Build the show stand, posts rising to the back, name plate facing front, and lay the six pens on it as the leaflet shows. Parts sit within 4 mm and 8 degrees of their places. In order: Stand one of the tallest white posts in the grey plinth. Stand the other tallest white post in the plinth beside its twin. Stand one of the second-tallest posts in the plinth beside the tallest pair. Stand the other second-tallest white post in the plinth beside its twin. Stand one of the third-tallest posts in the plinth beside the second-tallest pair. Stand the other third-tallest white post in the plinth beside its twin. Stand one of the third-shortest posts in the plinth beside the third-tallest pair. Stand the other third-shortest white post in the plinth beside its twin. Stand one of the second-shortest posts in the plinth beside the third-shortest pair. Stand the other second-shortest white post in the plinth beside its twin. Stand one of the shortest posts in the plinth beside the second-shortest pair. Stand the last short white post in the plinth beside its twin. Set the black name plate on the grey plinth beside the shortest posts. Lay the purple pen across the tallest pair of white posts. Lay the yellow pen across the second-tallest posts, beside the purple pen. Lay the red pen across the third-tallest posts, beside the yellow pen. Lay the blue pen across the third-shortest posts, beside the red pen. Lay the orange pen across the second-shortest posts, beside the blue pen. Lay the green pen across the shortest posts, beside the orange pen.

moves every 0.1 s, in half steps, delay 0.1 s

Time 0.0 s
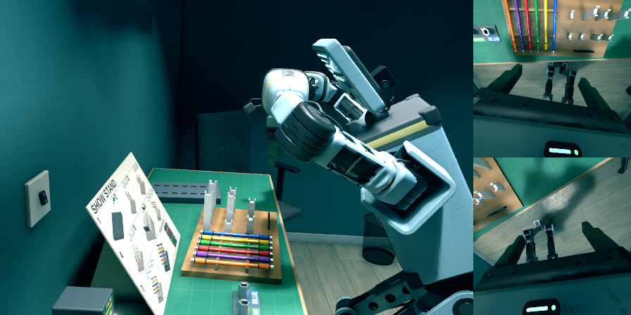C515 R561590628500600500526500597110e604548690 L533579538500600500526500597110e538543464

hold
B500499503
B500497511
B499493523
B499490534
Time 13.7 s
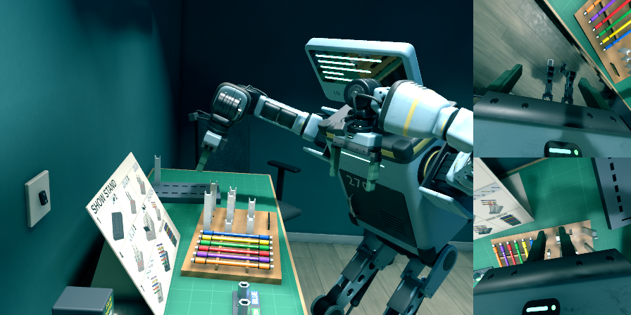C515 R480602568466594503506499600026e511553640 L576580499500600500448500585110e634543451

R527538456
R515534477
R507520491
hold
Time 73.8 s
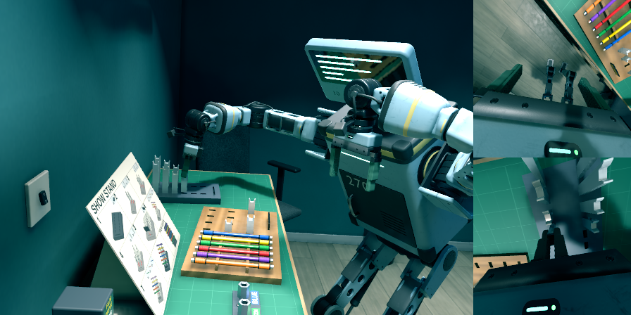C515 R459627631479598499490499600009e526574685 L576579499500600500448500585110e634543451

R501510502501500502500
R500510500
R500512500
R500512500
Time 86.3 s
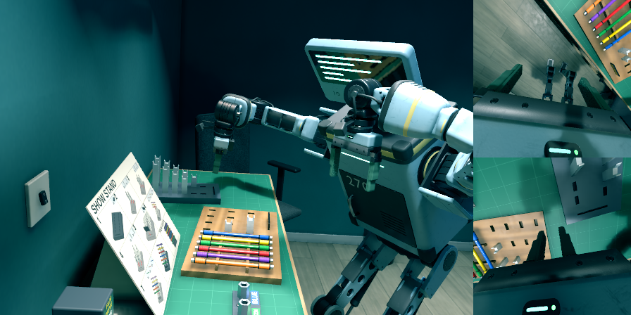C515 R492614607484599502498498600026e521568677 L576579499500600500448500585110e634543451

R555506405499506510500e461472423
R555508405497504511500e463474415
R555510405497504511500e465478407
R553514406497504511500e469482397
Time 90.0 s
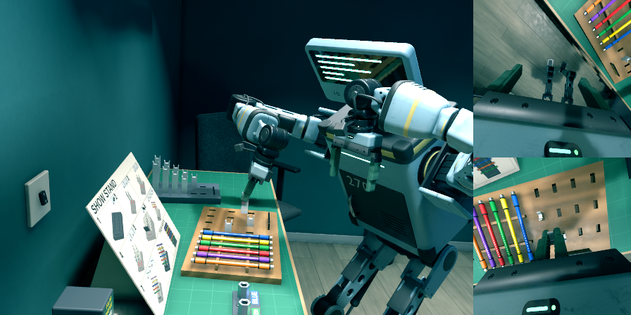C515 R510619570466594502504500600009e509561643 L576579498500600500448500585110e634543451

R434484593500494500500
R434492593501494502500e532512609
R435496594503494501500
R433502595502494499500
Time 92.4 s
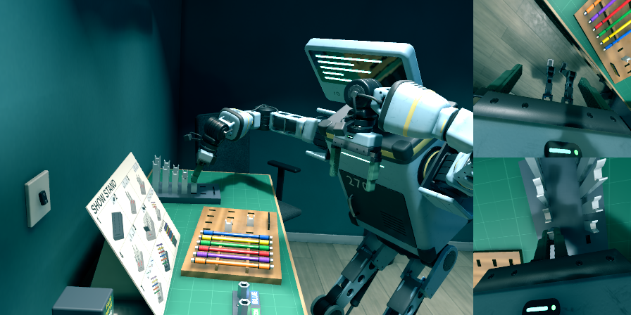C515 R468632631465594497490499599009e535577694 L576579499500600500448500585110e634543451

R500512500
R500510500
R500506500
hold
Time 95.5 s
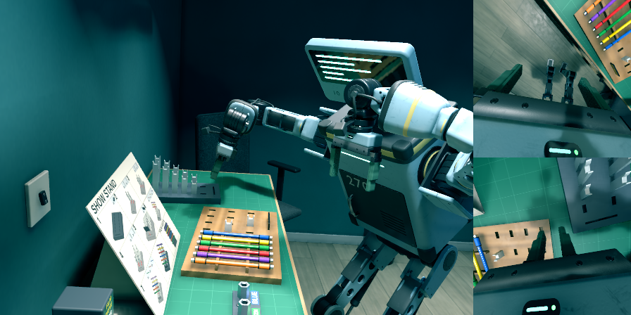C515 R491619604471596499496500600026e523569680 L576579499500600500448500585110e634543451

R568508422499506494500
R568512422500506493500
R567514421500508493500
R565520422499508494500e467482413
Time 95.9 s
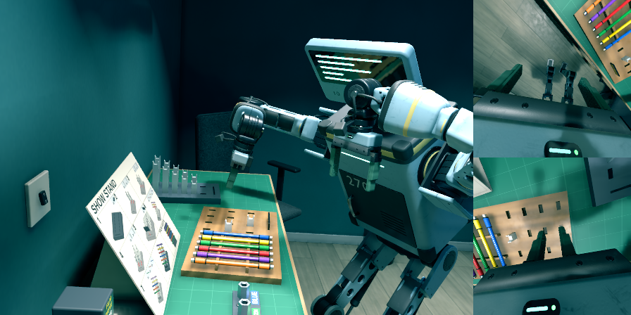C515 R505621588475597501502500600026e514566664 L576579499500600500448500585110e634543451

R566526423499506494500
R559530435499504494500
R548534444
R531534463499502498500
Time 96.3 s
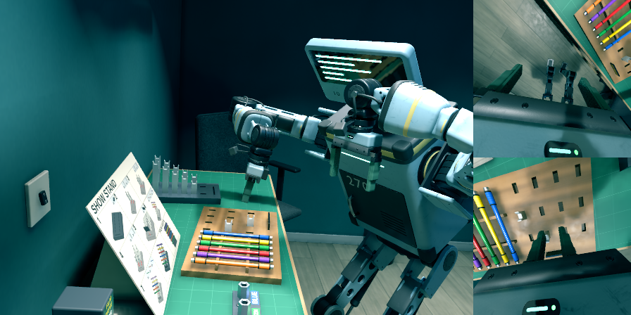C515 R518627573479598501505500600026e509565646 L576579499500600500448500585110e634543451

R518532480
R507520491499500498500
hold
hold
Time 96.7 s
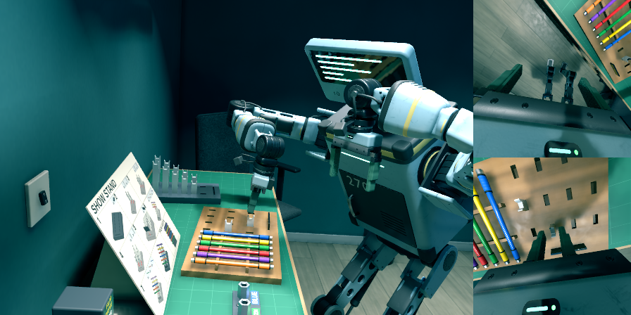C515 R520632571480598501506500600026e508567642 L576579499500600500448500585110e634543451

hold
R502522499501500502500
R502542499e497514488
R503546501
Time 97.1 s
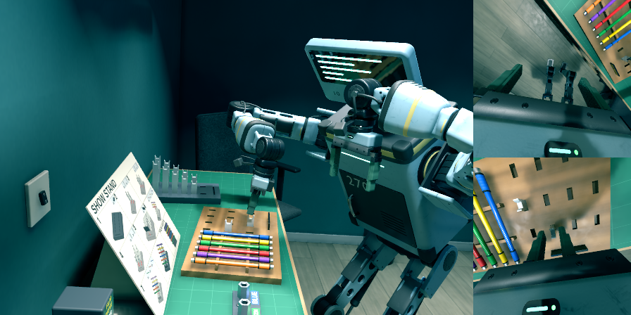C515 R520636570479598502506500600026e507569641 L576579499500600500448500585110e634543451

R500534500
R500522500
R500514500
hold
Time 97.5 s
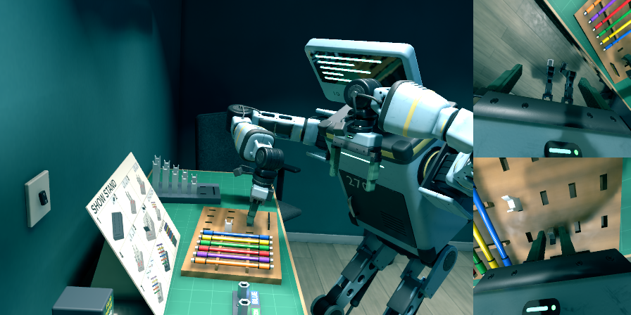C515 R520642571479598502506500600026e507571640 L576579499500600500448500585110e634543451

hold
R500500500500500500474
hold
hold
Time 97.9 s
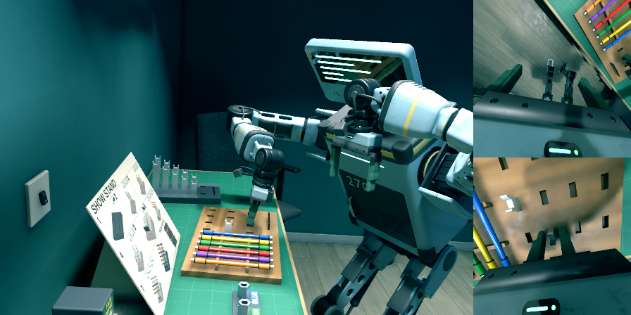C515 R520642571479598502506500600012e507571640 L576579499500600500448500585110e634543451

hold
hold
hold
R500486500
R500470500
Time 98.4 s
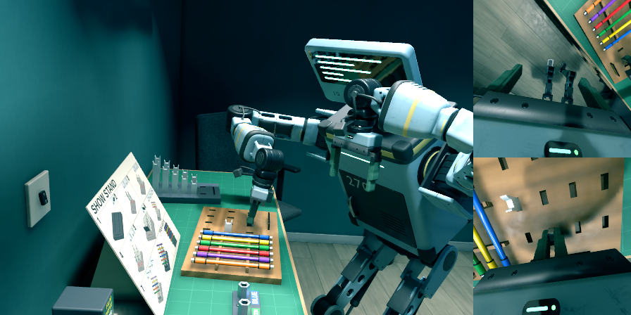C515 R520641570479598502506500600009e507571640 L576579499500600500448500585110e634543451

R500458500
R499452503
R491446517
R481444535
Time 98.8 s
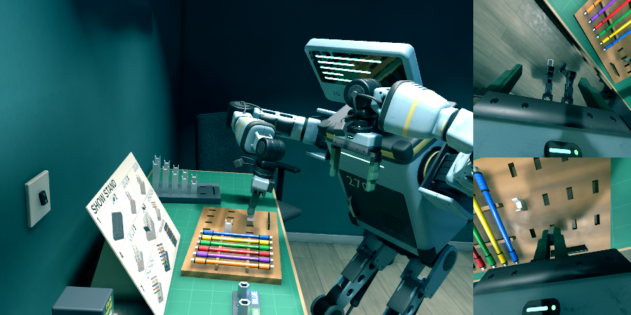C515 R519631572479598502506500600009e508566644 L576579498500600500448500585110e634543451

R467452559502498499500e519480570
R455462578502496499500e527490596
R451474590500494500500e535506607
R448484593501494502500e542514606
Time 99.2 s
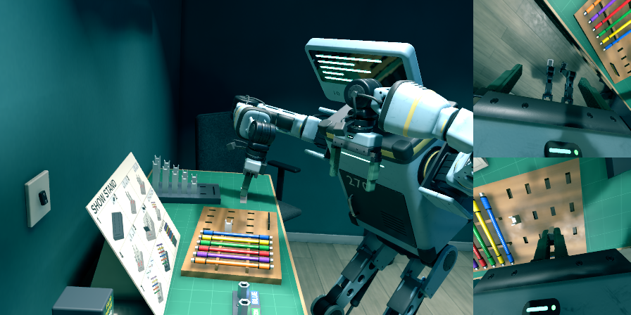C515 R510622589479598501502500600009e514565663 L576579499500600500448500585110e634543451

R447488592501496502500
R447494594503496501500
R447498594502494499500
R448502593500494500500
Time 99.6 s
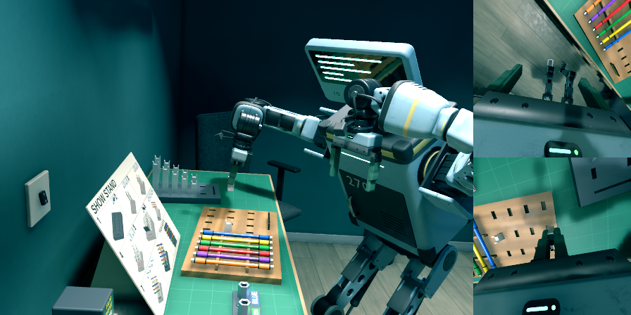C515 R500621607479598500499499600009e525570683 L576579499500600500448500585110e634543451

R448504593501494502500
R448508593501494502500
R448512593500496500500
R447514592500496500500
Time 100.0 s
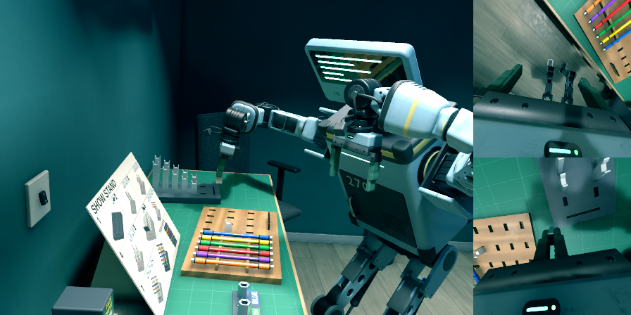C515 R489623627479598499495500600009e537576695 L576579499500600500448500585110e634543451

R449518591501494502500
R451526590501494502500
R456532579
R463536566500498500500
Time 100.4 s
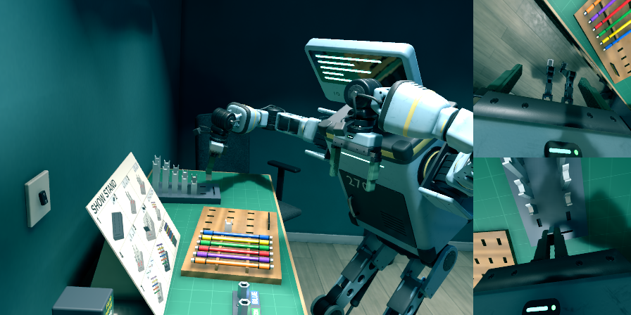C515 R478629647479598498491500600009e545579701 L576579499500600500448500585110e634543451

R474536543
R487534524
R494520510
hold
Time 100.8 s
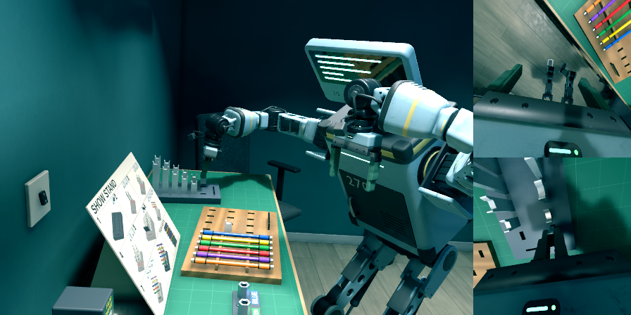C515 R475635652479598498490500600009e546580702 L576579499500600500448500585110e634543451

R500500500
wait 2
R501506497501500502500
R501512497
R499514498
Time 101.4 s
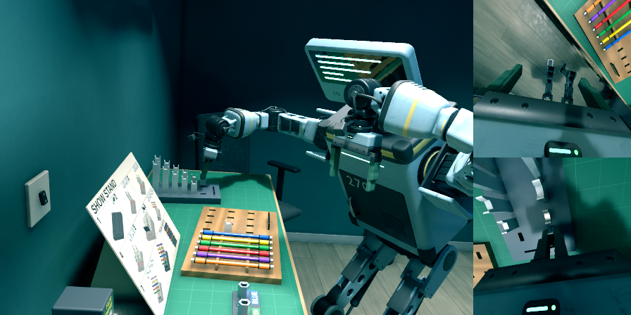C515 R476636652478598498490499600009e546580702 L576579499500600500448500585110e634543451

R500512500
R500512500
R500512500
R500510500
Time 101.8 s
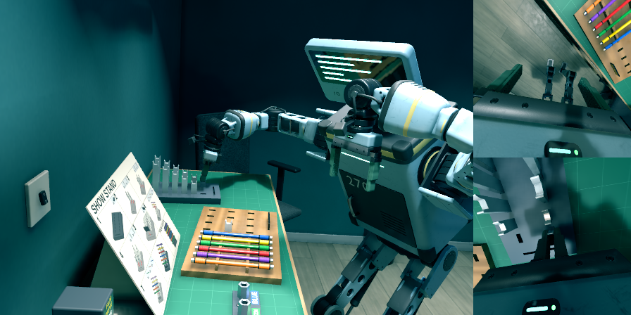C515 R476638652478598499490499600009e546580702 L577579499500600500448500585110e634543451

hold
hold
hold
R500506500
R500512500
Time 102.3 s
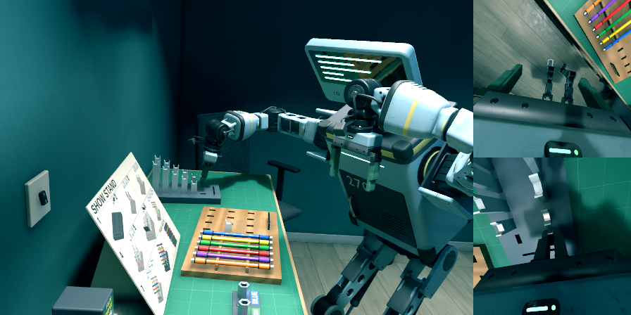C515 R476640652478598499490499600009e546580702 L576579499500600500448500585110e634543451

R500516500
R500514500
R500510500
hold
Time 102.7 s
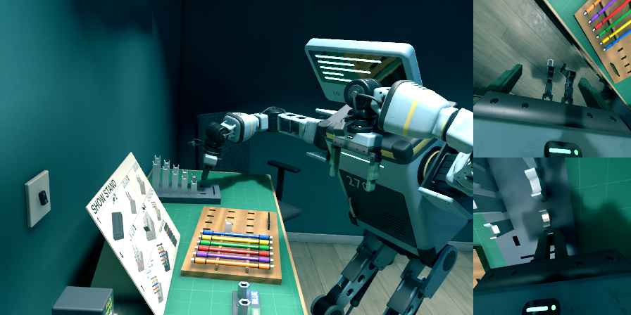C515 R476642652478598498490499600009e546580702 L576579499500600500448500585110e634543451

hold
R500504500502500499517
hold
R500504500500500500500
hold
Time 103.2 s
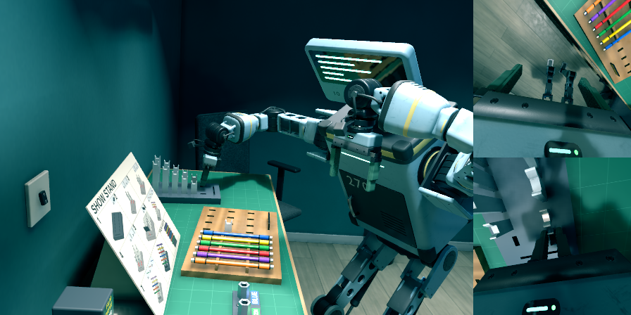C515 R476642652479598499490499600026e546580702 L576579499500600500448500585110e634543451

hold
hold
R500486500
R500470500
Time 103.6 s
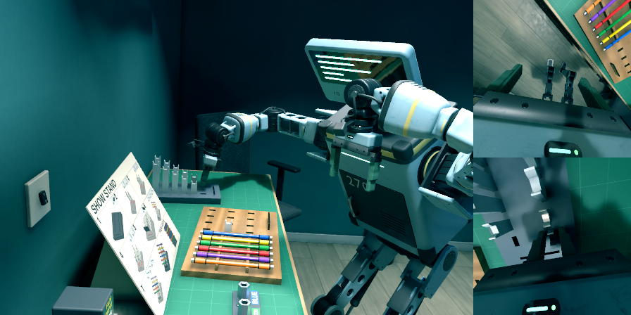C515 R476641652478598499491499600026e546580702 L576579499500600500448500585110e634543451

R500456500
R502448496
R506442483
R510440462
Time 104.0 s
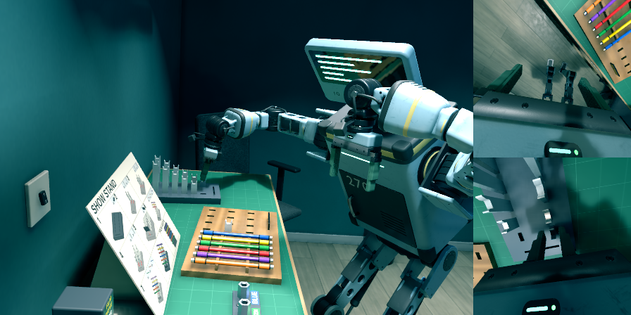C515 R476632652478598499491499600026e546579702 L576579499500600500448500585110e634543451

R519448433501502502500
R526458410499504503500
R530470398499506503500
R531480396500506504500
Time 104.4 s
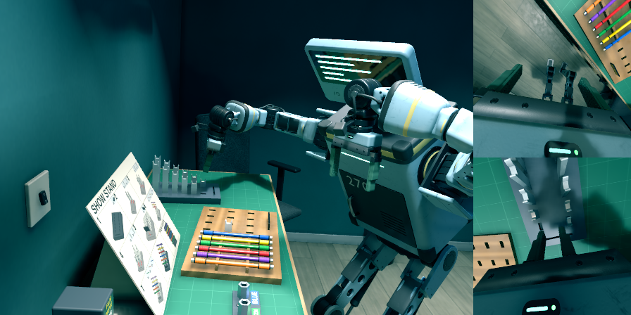C515 R480622636477597499492499600026e538577696 L576579499500600500448500585110e634543451

R530488394500506504500e443480448 Le498500501
R530492394499506505500e442478441
R530494394499506505500e442480434
R532500393498504504500e443480424
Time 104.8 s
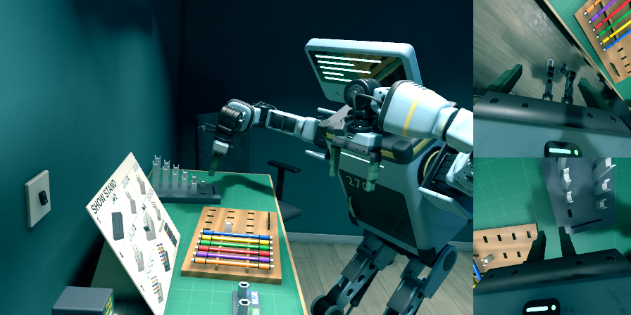C515 R486619614473596501497499600026e525573683 L576579499500600500448500585110e634543451

R532502393498504504500e445480414
R532504393498506504500e448484408
R532510393499506503500e451486399
R533514395500504504500e458492397
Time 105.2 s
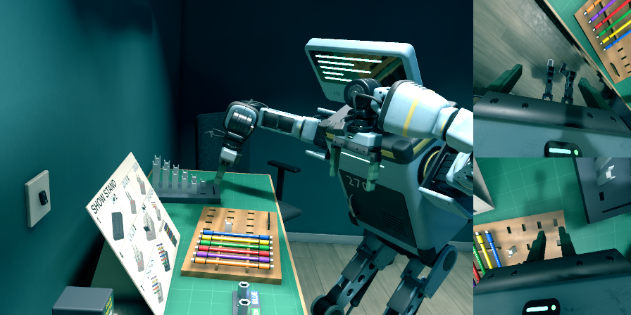C515 R493620591470595501502499600026e513569664 L576579499500600500448500585110e634543451

R531518396499504505500e466496395
R530524398498506504500e473498393
R528530406498504504500
R525536420
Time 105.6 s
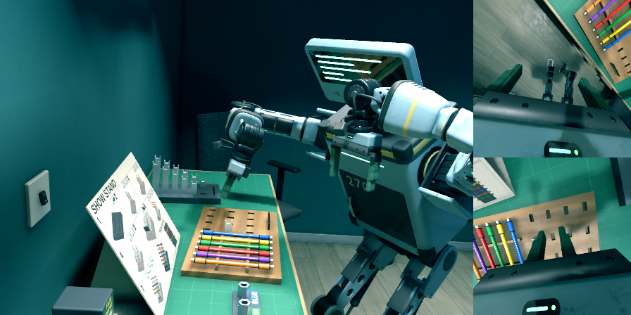C515 R499624569467594502506499600026e507569641 L576579499500600500448500585110e634543451

R517538446
R509536472
R503522489
R501508497
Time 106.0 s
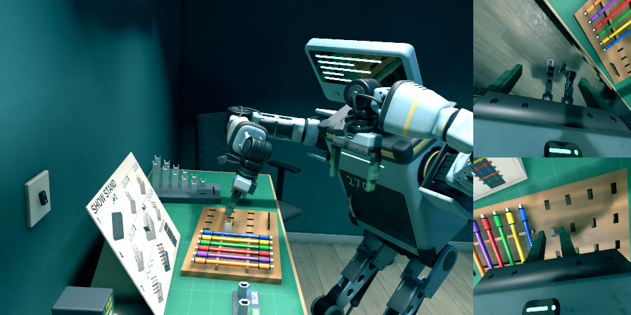C515 R502632559466594502506500600026e506572632 L576579499500600500448500585110e634543451

hold
hold
R500520500
R497540499503502501500
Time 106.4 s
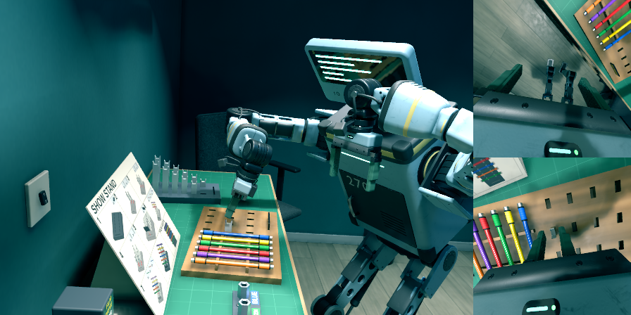C515 R502633558466594502505500600026e506573632 L576579499500600500448500585110e634543451

R497544499
R500536500
R501524502
R500512500
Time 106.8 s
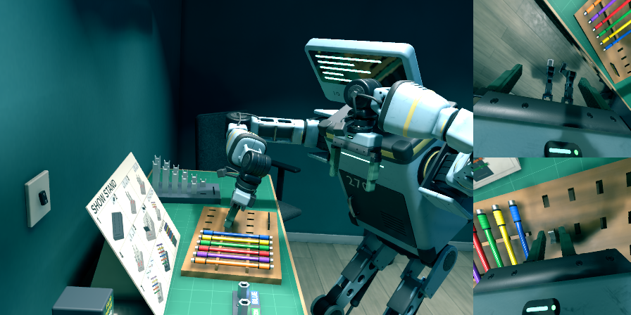C515 R502641558466594503506499600026e506577631 L576579499500600500448500585110e634543451

R500504500
R500502500
hold
R500500500500500500474
hold
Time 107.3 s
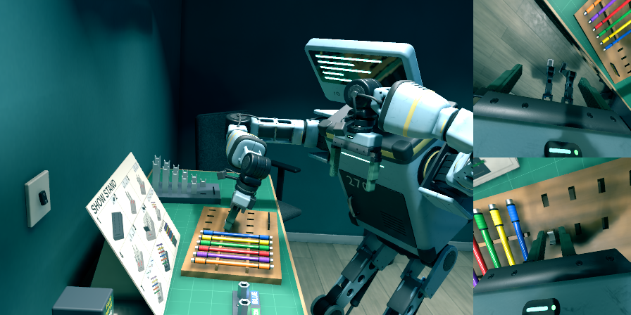C515 R502642558466594503506499600026e506577631 L576579499500600500448500585110e634543451

hold
hold
hold
hold
R500486500
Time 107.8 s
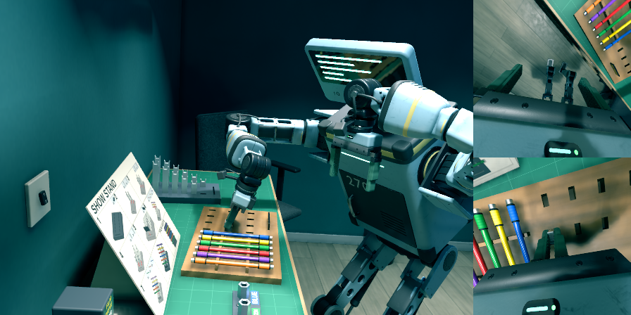C515 R502642558466594503506499600009e506577631 L576579499500600500448500585110e634543451

R500472500
R500458500
R499452505
R492446521
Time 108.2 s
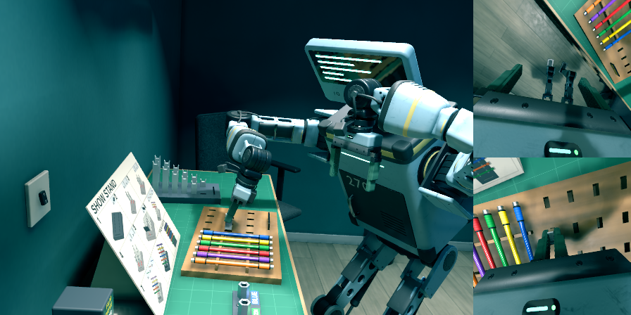C515 R502633559466594503506499600009e506574632 L576579499500600500448500585110e634543451

R484446544500498500500e505468551
R476456573500496500500e509474585
R467468594500494500500
R462482604500494500500
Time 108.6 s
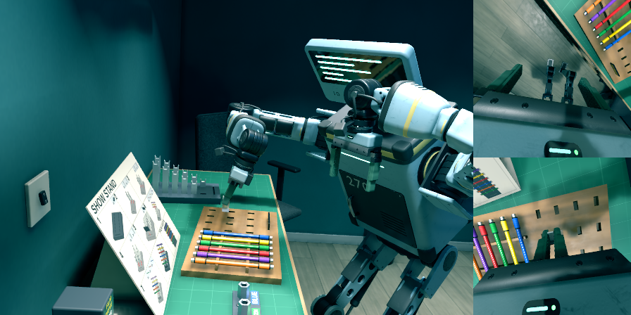C515 R496624576466594501503500600009e509569648 L576579499500600500448500585110e634543451

R461490607500494500500
R462496609502494499500
R462500609502492499500
R462506609500492500500
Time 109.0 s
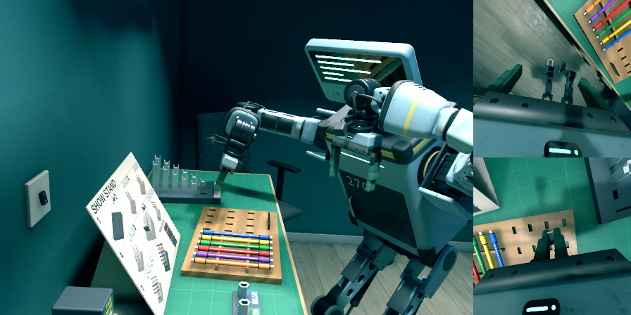C515 R489623596466594500498499600009e517572672 L576579499500600500448500585110e634543451

R464510608500494500500
R463516606501494502500
R462520604501494502500
R467528597500494500500
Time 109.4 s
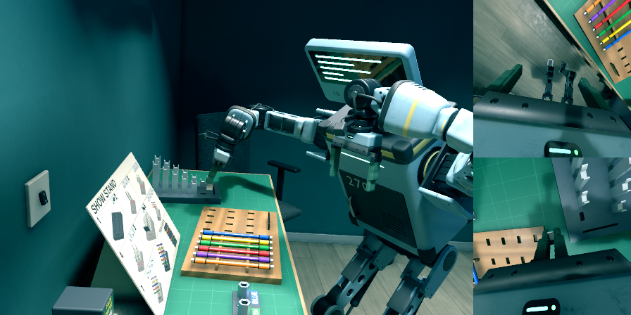C515 R481627621466594498492500600009e531577690 L576579499500600500448500585110e634543451

R471534585500496500500
R481536558
R489534532
R494522513
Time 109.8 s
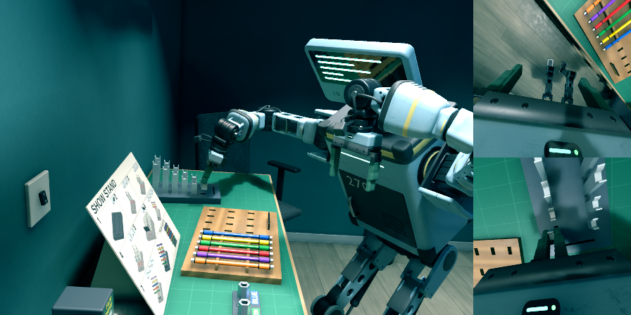C515 R477634632466594497491500600009e539579697 L576579499500600500448500585110e634543451

hold
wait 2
R500500500500498500500
hold
hold
